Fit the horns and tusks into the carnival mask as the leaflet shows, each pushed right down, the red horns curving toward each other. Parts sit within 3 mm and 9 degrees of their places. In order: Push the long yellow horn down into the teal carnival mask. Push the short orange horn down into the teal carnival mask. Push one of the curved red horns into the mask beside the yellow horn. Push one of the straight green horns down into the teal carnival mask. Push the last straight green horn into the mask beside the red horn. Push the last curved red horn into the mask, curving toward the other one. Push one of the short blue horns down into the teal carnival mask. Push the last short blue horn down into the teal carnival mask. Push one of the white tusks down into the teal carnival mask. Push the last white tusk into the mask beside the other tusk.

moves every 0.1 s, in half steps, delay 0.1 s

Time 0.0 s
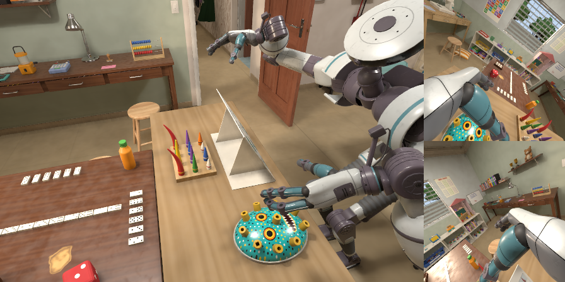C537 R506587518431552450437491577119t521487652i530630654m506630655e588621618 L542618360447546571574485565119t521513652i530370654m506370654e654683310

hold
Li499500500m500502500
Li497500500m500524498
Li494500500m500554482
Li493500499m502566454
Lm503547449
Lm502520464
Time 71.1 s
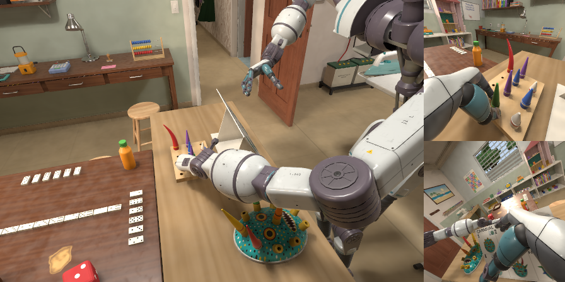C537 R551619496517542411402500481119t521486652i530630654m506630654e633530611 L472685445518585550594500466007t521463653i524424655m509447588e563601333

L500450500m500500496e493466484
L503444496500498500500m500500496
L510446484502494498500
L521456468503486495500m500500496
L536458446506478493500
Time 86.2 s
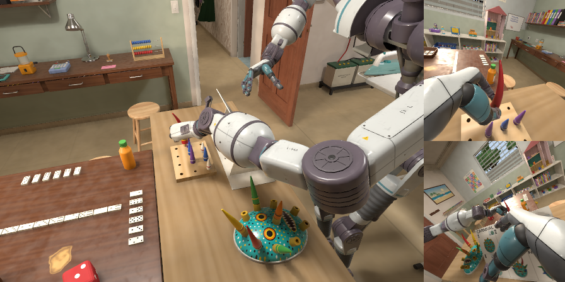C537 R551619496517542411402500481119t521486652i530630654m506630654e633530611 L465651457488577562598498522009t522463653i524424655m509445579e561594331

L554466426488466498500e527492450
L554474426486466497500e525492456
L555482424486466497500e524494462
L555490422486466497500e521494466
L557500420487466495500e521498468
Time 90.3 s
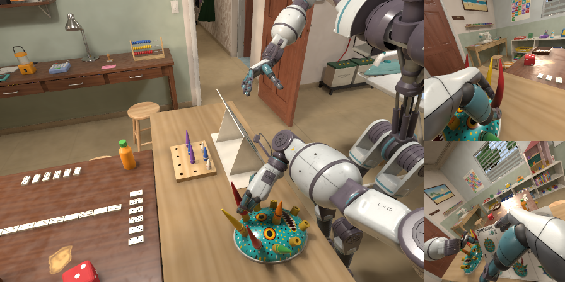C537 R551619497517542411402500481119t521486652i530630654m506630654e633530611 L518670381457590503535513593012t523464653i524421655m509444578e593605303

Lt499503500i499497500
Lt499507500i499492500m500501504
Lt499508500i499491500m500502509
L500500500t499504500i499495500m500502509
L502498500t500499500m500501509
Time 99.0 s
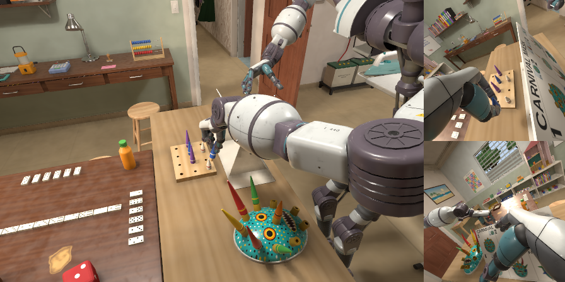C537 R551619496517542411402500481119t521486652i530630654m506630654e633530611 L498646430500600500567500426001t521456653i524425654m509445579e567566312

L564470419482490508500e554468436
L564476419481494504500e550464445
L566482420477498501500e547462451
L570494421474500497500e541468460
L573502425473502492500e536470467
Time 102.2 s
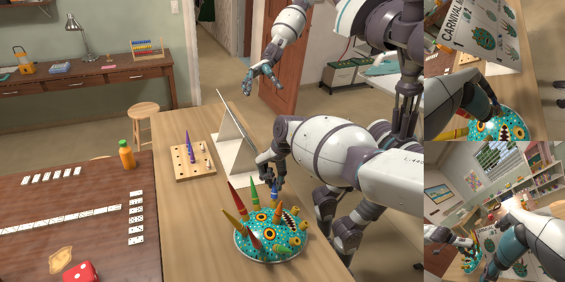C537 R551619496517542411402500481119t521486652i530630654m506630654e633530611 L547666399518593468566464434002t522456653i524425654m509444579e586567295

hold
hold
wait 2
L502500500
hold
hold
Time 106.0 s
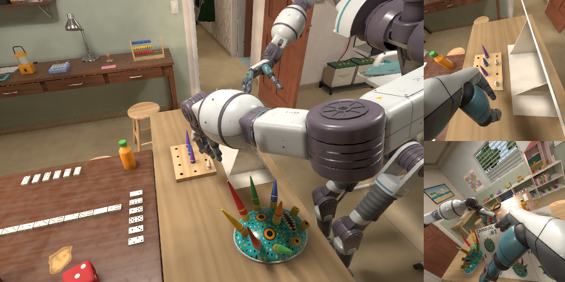C537 R551619496517542411402500481119t521486652i530630654m506630654e633530611 L490655432540589480553459426014t521466653i523418655m509446593e549569341

L414512568502504500500e465520611
L416512570504504501500e470522614
L423518574509504504500e480530608
L433528578515504505500e487542603
L440532582520502510500e495544593
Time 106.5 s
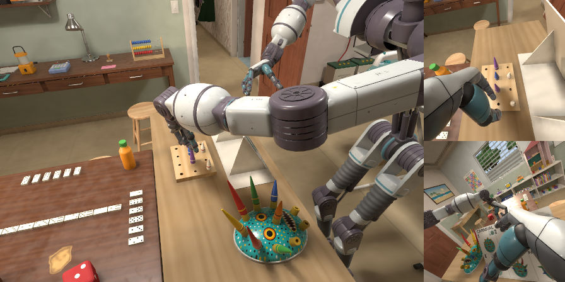C537 R551619497517542411402500481119t521486652i530630654m506630654e633530611 L469658450541590483550462422014t521466653i523418655m509446593e542577370

L448536583524502511500e502550586
L457538581528502512500e508552579
L464538576526504512500e511550576
L471530559520502510500e512536562
L481524541514500509500e509526543
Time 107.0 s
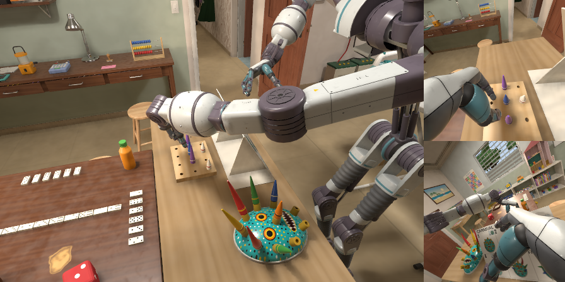C537 R551619496517542411402500481119t521486652i530630654m506630654e633530611 L456666470533594501549484415014t521466653i523418655m509446593e543588392

L488512518509500506500e505510517
Le502504502
L500504498
hold
hold
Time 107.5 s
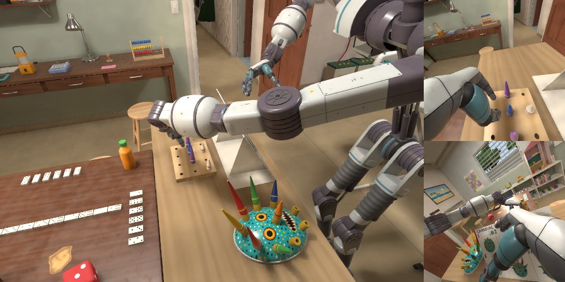C537 R551619496517542411402500481119t521486652i530630654m506630654e633530611 L454668474530595506550490414014t521466653i523418655m509446593e543589394

hold
L502502500
hold
L500502500
hold
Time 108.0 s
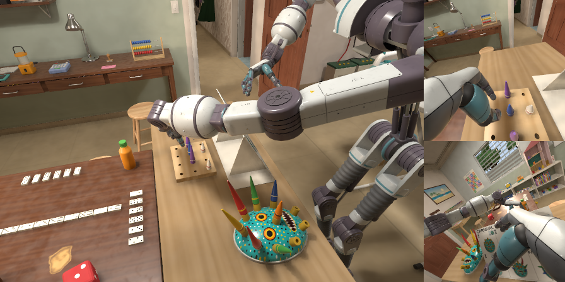C537 R551619496517542411402500481119t521486652i530630654m506630654e633530611 L454669474530595506550490414014t521466653i523418655m509446593e543590394

hold
hold
L508506502
L518514504
L524524503
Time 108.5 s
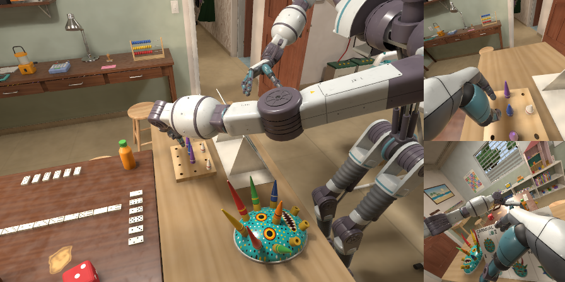C537 R551619497517542411402500481119t521486652i530630654m506630654e633530611 L456670475530595506550490414014t521466653i523418655m509446593e544591392

L525524505500498500500
L526526503
L527526506t500499500i500501500
L524526503t500496500i500504500
L520520504
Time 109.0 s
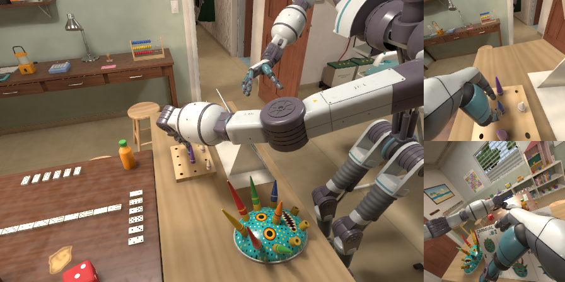C537 R551619496517542411402500481119t521486652i530630654m506630654e633530611 L462677476530595506550490414012t521465653i523419655m509446593e545595386

L512512502t500497500i501504500
Lt500497500i501504500
Lt500497500i500503500
Lt500499500
Lt500495499i500506499m500500497
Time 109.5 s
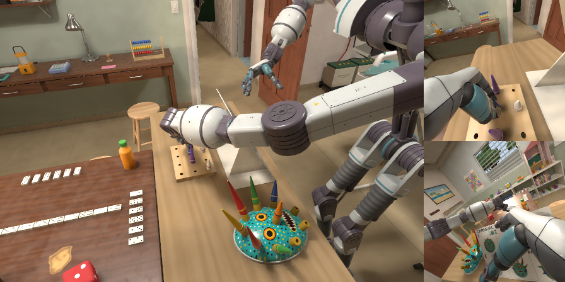C537 R551619496517542411402500481119t521486652i530630654m506630654e633530611 L464678476530595506550490414005t522460653i524424655m509446593e546596385

Lt501489497i502511497m500501496
Lt501487497i502513496m500501496
L500496500t501488497m500500496
L500484500t501488497i502512496m500500496
L500470500m500500496
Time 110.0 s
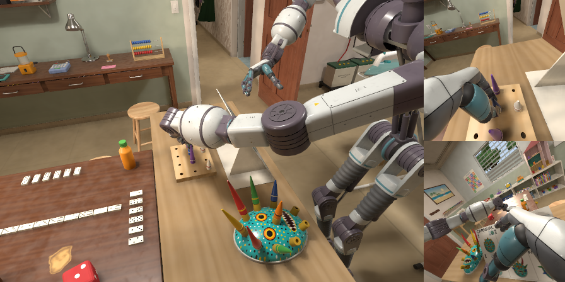C537 R551619496517542411402500481119t521486652i530630654m506630654e633530611 L464677476530595506550490414001t521458653i524427654m509446587e545595384

L505460497498500500500m500500496
L511456494498496498500e492468468
L525448489497494495500m500500496
L535438477497490495500
L545446458500488500500
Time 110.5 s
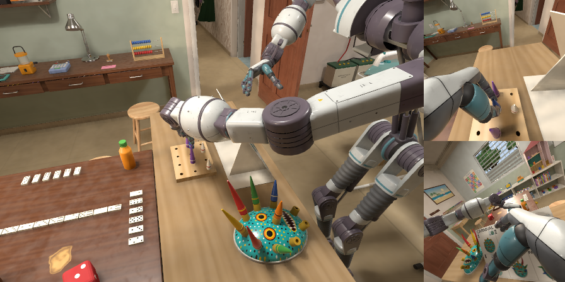C537 R551619497517542411402500481119t521486652i530630654m506630654e633530611 L470664473532595506555487417001t521458653i524427654m509446581e544587373

L548458436505488505500t502488496m500499498e514468372
L552472417511488508500e531478353
L555476403514488511500e547486344
L558482396518486514500e563494344
L558480396517488516500e574494350
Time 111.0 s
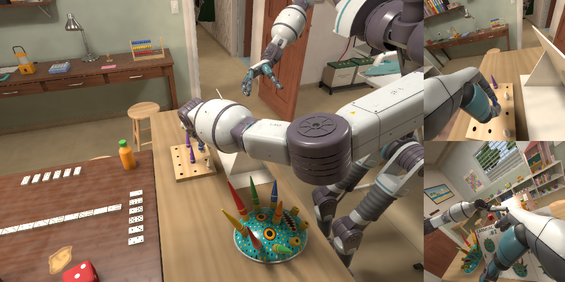C537 R551619496517542411402500481119t521486652i530630654m506630654e633530611 L482657455521596517564499423001t521458652i524427655m509445579e554581337

L560482398518488514500e582498362
L560484400518490514500e588504373
L558486398516490513500e592504380
L556488397514494511500e596504391
L558492398512496509500e600504402
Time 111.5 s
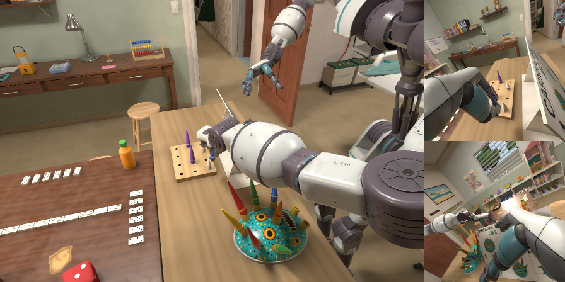C537 R551619497517542411402500481119t521486652i530630654m506630654e633530611 L497653430506595531569518430001t521458652i524427655m509445579e577581305

L554488399512500511500e602498411
L558496400511502508500e602498421
L556498399509504506500e605502428
L554498399507508506500e607508438
L554502399507510506500e607516447
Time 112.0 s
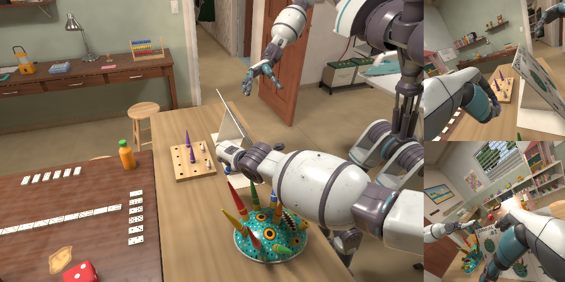C537 R551619496517542411402500481119t521486652i530630654m506630654e633530611 L513651403498592539565531430001t521458652i524427655m509445579e604581286

L554504399505512503500e604518454
L554506399504516501500e598516463
L554506399504518501500e588508469
L551504400504520503500e581498474
L553510401504520501500e572494478
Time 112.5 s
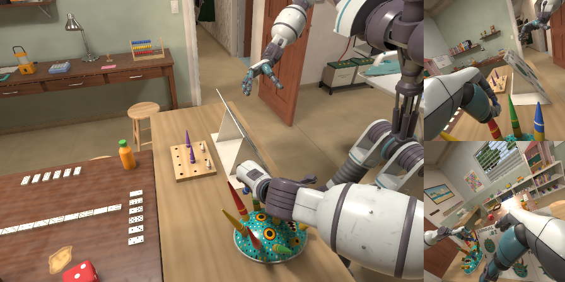C537 R551619496517542411402500481119t521486652i530630654m506630654e633530611 L527652381501591541555534424001t521458652i524427655m509445579e628583277

L551506400502520500500e565486481
L554510399502518500500e561482482
L555510403502516502500e559480484
L556512416504512503500e554478487
L559518433504508501500t503488497m500499499
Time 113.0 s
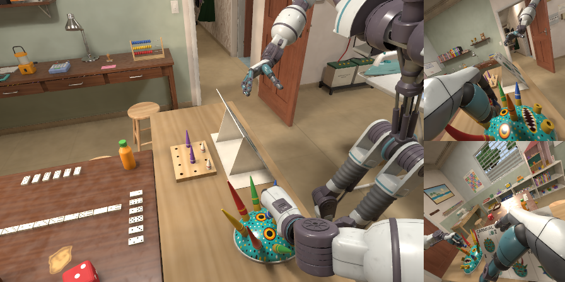C537 R551619496517542411402500481119t521486652i530630654m506630654e633530611 L542653357504590543543537418001t521458652i524427655m509445579e645578273

L560522447502502500500
L560526457502500502500
L563526464503496505500
L562526468503494505500
L554522475502494502500
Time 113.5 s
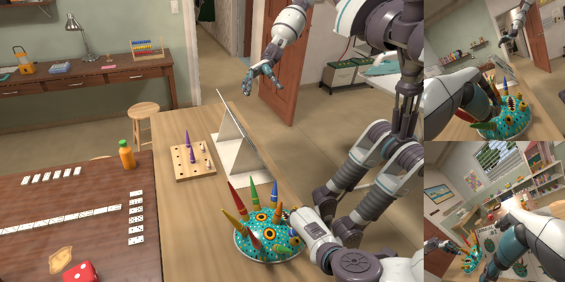C537 R551619496517542411402500481119t521486652i530630654m506630654e633530611 L557660347500589545544540419002t522458653i524427655m509444578e659571271

L540518484502496500500
L522510490
hold
hold
hold
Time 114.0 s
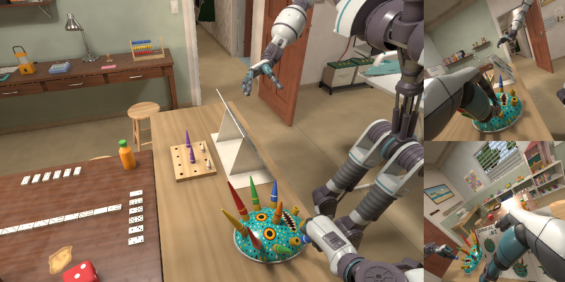C537 R551619496517542411402500481119t521486652i530630654m506630654e633530611 L563662345499589546545541421002t522458653i524427655m509444578e663568271

hold
hold
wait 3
L495506503502502500500
L491512506504502499500
L491516506
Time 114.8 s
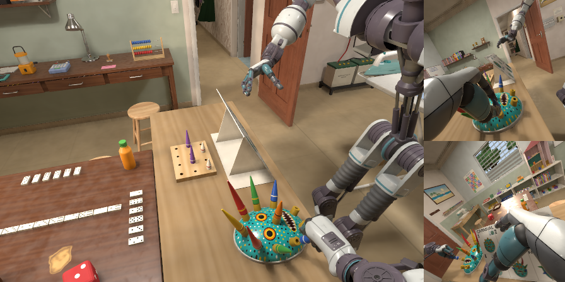C537 R551619497517542411402500481119t521486652i530630654m506630654e633530611 L562663345500588547544542421002t522458653i524427655m509444578e662570271

L492512507
L495510505
L497510505
hold
hold
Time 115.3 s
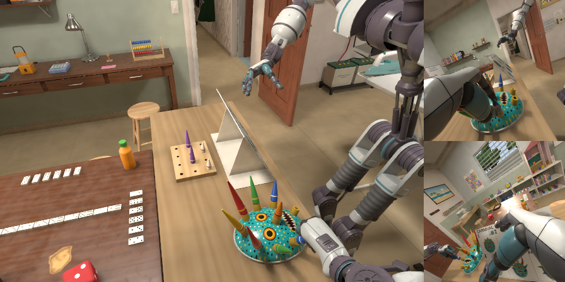C537 R551619496517542411402500481119t521486652i530630654m506630654e633530611 L561666346500588547544542421002t522458653i524427655m509444578e660573271

hold
L497506504
L495512505
L494516507
L495514505t501491497i501509497
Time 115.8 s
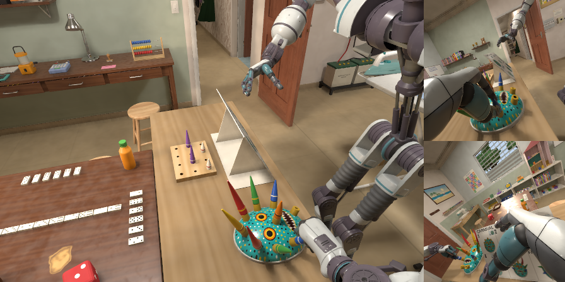C537 R551619496517542411402500481119t521486652i530630654m506630654e633530611 L560668347500588547544542421002t522458653i524427655m509444578e659574272

L497510504t500497499i500503499
Lt500501500i500499500
hold
L500504502t500501500
Lt500501500i500499500
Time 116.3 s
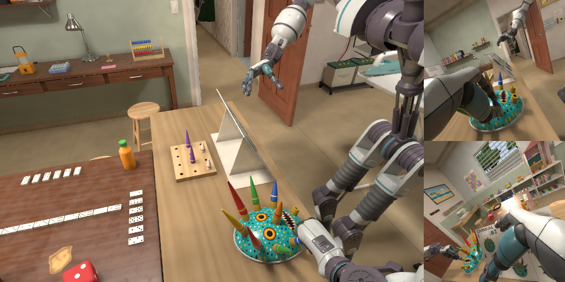C537 R551619496517542411402500481119t521486652i530630654m506630654e633530611 L559669348500588547544542421005t522460653i524425655m509444578e658575272

Lt500503500i500497500
Lt500506500i499494500m500502503
Li499494500m500501507
Lt499503500m500500507
L496498499m500500508
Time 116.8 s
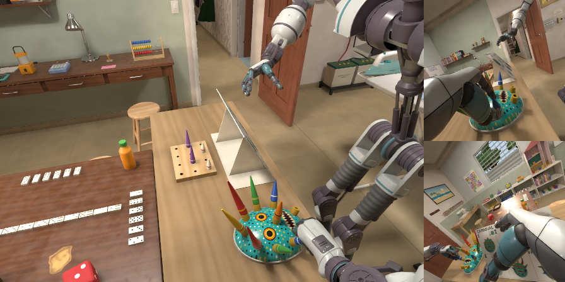C537 R551619496517542411402500481119t521486652i530630654m506630654e633530611 L560669348500588547544542421014t522466653i523418655m509445584e658575272

L486490499495500497500m500500503
L472478498489500494500t500502500i500498500m500500503
L455464501483500492500t500503500i499497500m499500503
L443458509482500490500
L440458532486500491500m500500503e450504504
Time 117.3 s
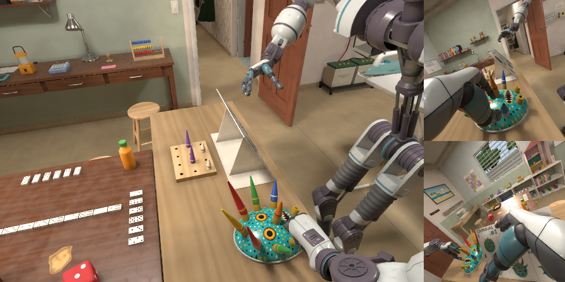C537 R551619496517542411402500481119t521486652i530630654m506630654e633530611 L550662348506593537547530417018t521469653i522415655m508446591e653575272

L445466556491502492500m500500502e439512508
L447470579497506493500m500500502e428522514
L444470591499508494500e418528520
L443470596499506494500e411530524
L443470598499506494500e408526528
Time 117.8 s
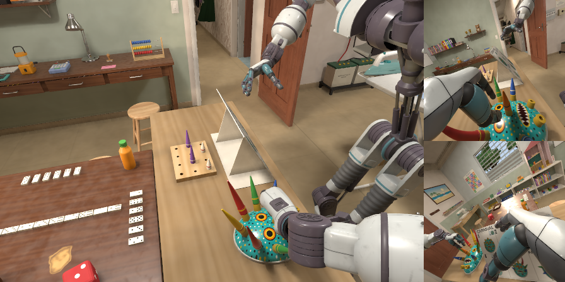C537 R551619496517542411402500481119t521486652i530630654m506630654e633530611 L536654369514593535545525414018t521469653i522414655m508446593e634580275

L445470599501506494500e405524533
L443470598501506494500e404520539
L445476599502506492500e403520545
L443480598500506492500e402518549
L443484598499504494500e401514555
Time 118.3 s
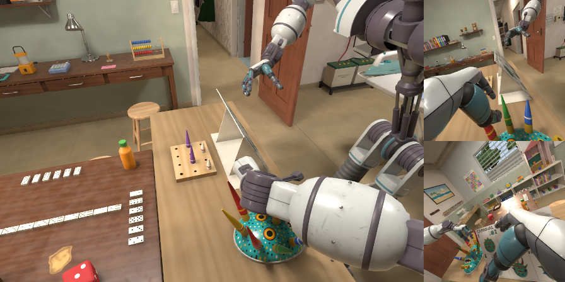C537 R551619496517542411402500481119t521486652i530630654m506630654e633530611 L522648391522591534542523412018t521469653i522414655m508446593e609586285

L442488600499502494500e404512560
L442492600497502493500e405510566
L440496600497502493500e405510572
L440504600498500491500e410510577
L440506600498498491500e414508580
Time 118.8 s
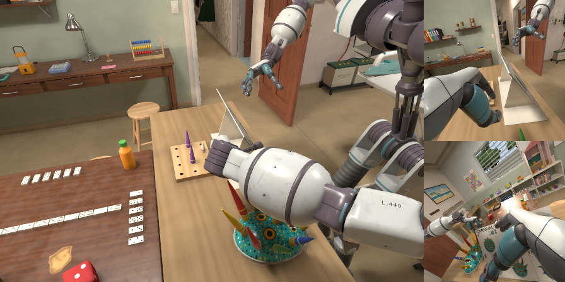C537 R551619496517542411402500481119t521486652i530630654m506630654e633530611 L507646416529590532541519411018t521469653i522414655m508446593e584589302

L442512600496498491500e419508585
L442518600495498493500e422508590
L441520598495496493500e429508596
L441526596495494493500e434508601
L441526596495494493500e439508606
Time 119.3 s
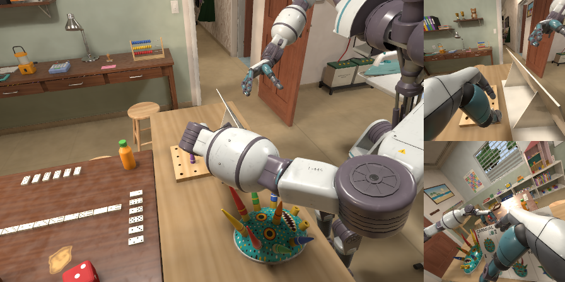C537 R551619496517542411402500481119t521486652i530630654m506630654e633530611 L492651441537588530545512411018t521469653i522414655m508446593e563591326

L441528596494494491500e442508613
L441530598494494491500e445508617
L441530596493496492500e452506625
L444528593495496493500e459506626
L448524585495496495500e470502625
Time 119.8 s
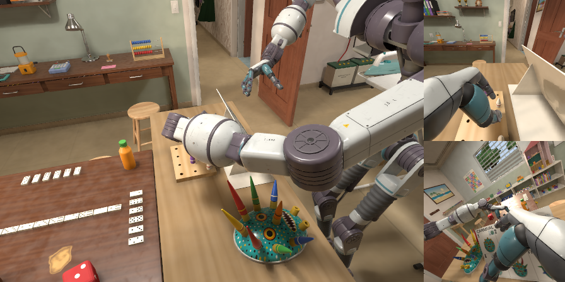C537 R551619496517542411402500481119t521486652i530630654m506630654e633530611 L476657465544585527548503412018t521469653i522414655m508446593e549593357

L459522567495496495500e481504602
L472514545496496497500e489500571
L486508520
hold
hold
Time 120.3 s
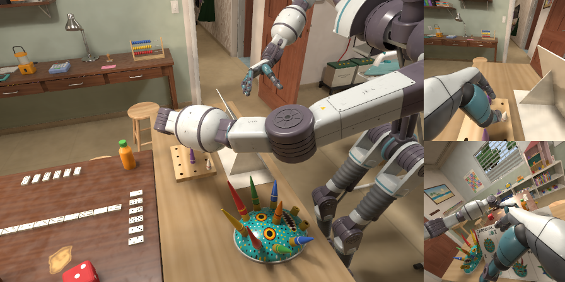C537 R551619497517542411402500481119t521486652i530630654m506630654e633530611 L470660475546585526550500413018t521469653i522414655m508446593e546593374

hold
L504512503
L509526506
L518546510
L524556513
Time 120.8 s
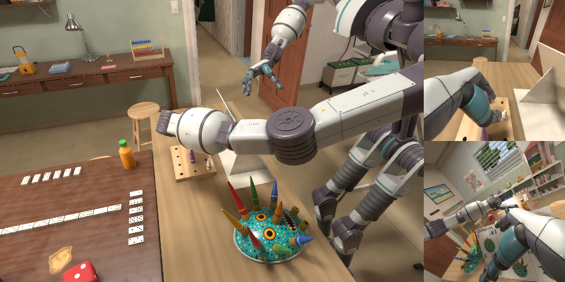C537 R551619497517542411402500481119t521486652i530630654m506630654e633530611 L472667476546585527550500413018t521469653i522414655m508446593e547596374

L529568516
L529570516e514534511
L526564514e512528511
L518554510t500499500i500502500e510524512
L513546507t500496500i501505500
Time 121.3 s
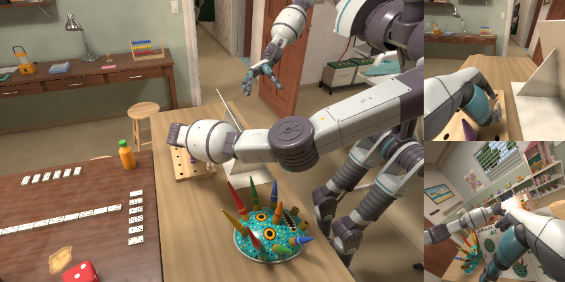C537 R551619496517542411402500481119t521486652i530630654m506630654e633530611 L478681479546585526550500413018t521469653i522414655m508446593e550605377

L505534503i501505500
L500516500t500497500i501505500
Lt500497500
Lt500501500i500501500
Lt500497500i500504499m500500499
Lt500500501i500501500m500499500
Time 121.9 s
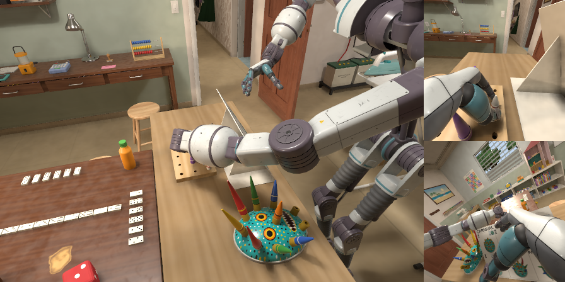C537 R551619496517542411402500481119t521486652i530630654m506630654e633530611 L479686480546585527550500413009t522463653i524422654m508446592e551607379

Lt500497500i500504500m500500501
Lt500495500m500500501
L500498500t500494500i500504500
L500486500t500496499i500503499m500500499
L500472498t501492497i502509497m500500496
L501464494500502502500t501487496i502514495
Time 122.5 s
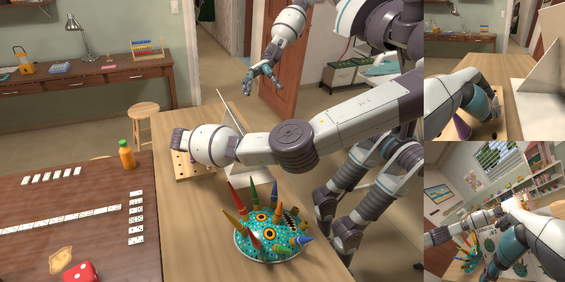C537 R551619496517542411402500481119t521486652i530630654m506630654e633530611 L479683480546585526550500413007t521462653i524424655m509445592e551606377

L503464486m500500496
L507456469497506504500t501486496i502513496m500500496
L512444451494510507500m500500496e491458433
L516434432494510509500t502486496m500500496e494446411
L522430423494508509500m500500496e500444400
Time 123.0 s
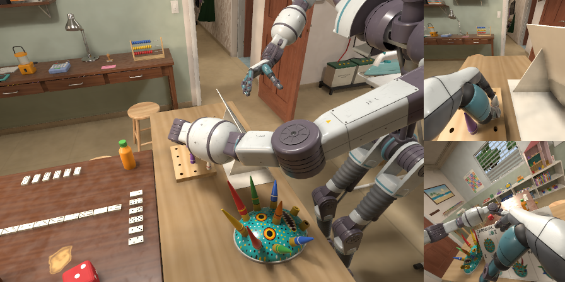C537 R551619497517542411402500481119t521486652i530630654m506630654e633530611 L481671471542588521545499411006t521461653i524425654m509445585e549597363

L528434414492502507500e511446390
L533438411492494507500m500500496e520444386
L536444407491486504500e531442382
L540448404491482502500m500499497e539440383
L542454405492478500500e544440387
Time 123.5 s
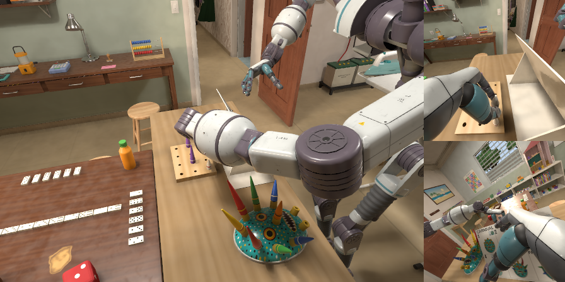C537 R551619496517542411402500481119t521486652i530630654m506630654e633530611 L490656448536592517552496415006t521461653i524425654m509445580e556582334

L540454404494478501500e549438392
L542454405493478503500e554438399
L544456405493480505500e561440404
L552464409492482507500e566446408
L560472410492484509500e574452411
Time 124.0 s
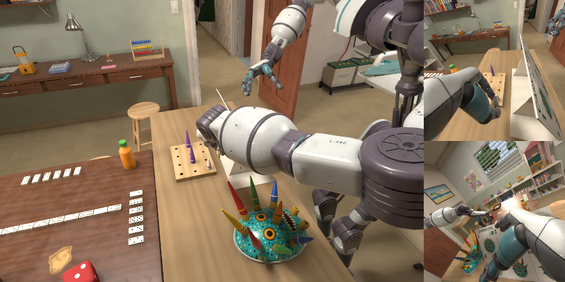C537 R551619496517542411402500481119t521486652i530630654m506630654e633530611 L503645422527595518569494427006t521461653i524425654m509444579e571567308

L567482412491486512500e581462415
L571486415490490516500e588468418
L580498419492494519500e596482424
L585506424492498521500e601492427
L586512428492500521500
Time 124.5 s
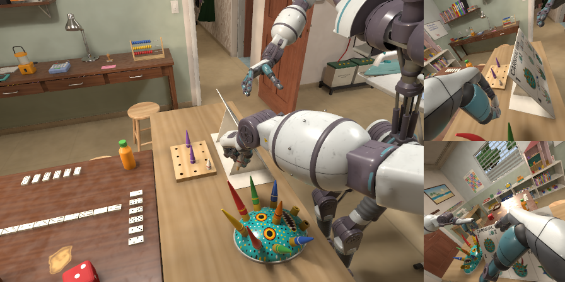C537 R551619496517542411402500481119t521486652i530630654m506630654e633530611 L523643402509599512574501433006t521461653i524425654m509444579e595560287

L590518433492500521500
L588522439494498519500
L586528448496498518500
L578534461500498512500
L569536473501498506500
